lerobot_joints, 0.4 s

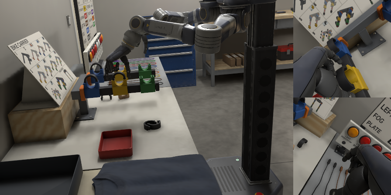R joints 67 80 -83 117 49 -66 54, 509 -220 220, 19 8 -98, 98 1 19, 49, tips 15 3 124, 15 90 126, 6 44 74, -10 40 66, -21 40 59. L joints 51 85 -81 86 63 -69 37, 604 257 212, 0 0 -100, -100 -1 0, 51, tips 15 -1 125, 15 -90 126, 7 -43 72, -10 -41 63, -21 -40 57. Torso joints 579. Base. Camera 510 1534 560, -2 -94 -34, -100 5 -8
{"right_j1.pos": 66.8, "right_j2.pos": 79.7, "right_j3.pos": -83.3, "right_j4.pos": 117.1, "right_j5.pos": 49.3, "right_j6.pos": -66.0, "right_j7.pos": 54.0, "right_grip.pos": 51, "right_thumb_x.pos": 14.7, "right_thumb_y.pos": 3.3, "right_thumb_z.pos": 124.4, "right_index_x.pos": 14.8, "right_index_y.pos": 90.4, "right_index_z.pos": 125.6, "right_middle_x.pos": 6.3, "right_middle_y.pos": 43.9, "right_middle_z.pos": 73.9, "right_ring_x.pos": -9.7, "right_ring_y.pos": 39.9, "right_ring_z.pos": 66.0, "right_little_x.pos": -21.4, "right_little_y.pos": 39.5, "right_little_z.pos": 59.4, "left_j1.pos": 50.8, "left_j2.pos": 85.4, "left_j3.pos": -80.7, "left_j4.pos": 85.8, "left_j5.pos": 63.1, "left_j6.pos": -68.5, "left_j7.pos": 37.2, "left_grip.pos": 53, "left_thumb_x.pos": 14.8, "left_thumb_y.pos": -1.0, "left_thumb_z.pos": 124.6, "left_index_x.pos": 15.1, "left_index_y.pos": -89.9, "left_index_z.pos": 125.6, "left_middle_x.pos": 6.5, "left_middle_y.pos": -43.4, "left_middle_z.pos": 71.6, "left_ring_x.pos": -9.7, "left_ring_y.pos": -40.7, "left_ring_z.pos": 63.4, "left_little_x.pos": -21.1, "left_little_y.pos": -40.0, "left_little_z.pos": 57.3, "t1.pos": 578.7, "forward.pos": 0.0, "left.pos": 0.0, "turn_left.pos": 0.0}

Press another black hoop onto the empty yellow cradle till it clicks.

{"right_j1.pos": 62.4, "right_j2.pos": 78.0, "right_j3.pos": -83.8, "right_j4.pos": 112.3, "right_j5.pos": 48.5, "right_j6.pos": -64.9, "right_j7.pos": 54.4, "right_grip.pos": 52, "right_thumb_x.pos": 14.7, "right_thumb_y.pos": 2.3, "right_thumb_z.pos": 124.4, "right_index_x.pos": 14.8, "right_index_y.pos": 91.4, "right_index_z.pos": 125.6, "right_middle_x.pos": 6.3, "right_middle_y.pos": 44.1, "right_middle_z.pos": 73.1, "right_ring_x.pos": -9.7, "right_ring_y.pos": 39.8, "right_ring_z.pos": 65.9, "right_little_x.pos": -21.3, "right_little_y.pos": 39.5, "right_little_z.pos": 59.5, "left_j1.pos": 50.2, "left_j2.pos": 87.5, "left_j3.pos": -78.3, "left_j4.pos": 85.0, "left_j5.pos": 65.2, "left_j6.pos": -70.8, "left_j7.pos": 36.3, "left_grip.pos": 53, "left_thumb_x.pos": 14.8, "left_thumb_y.pos": -1.2, "left_thumb_z.pos": 124.5, "left_index_x.pos": 15.2, "left_index_y.pos": -92.4, "left_index_z.pos": 125.4, "left_middle_x.pos": 6.5, "left_middle_y.pos": -43.6, "left_middle_z.pos": 73.0, "left_ring_x.pos": -9.6, "left_ring_y.pos": -40.6, "left_ring_z.pos": 66.4, "left_little_x.pos": -21.2, "left_little_y.pos": -39.2, "left_little_z.pos": 59.2, "t1.pos": 578.8, "forward.pos": 0.0, "left.pos": 0.0, "turn_left.pos": 0.0}
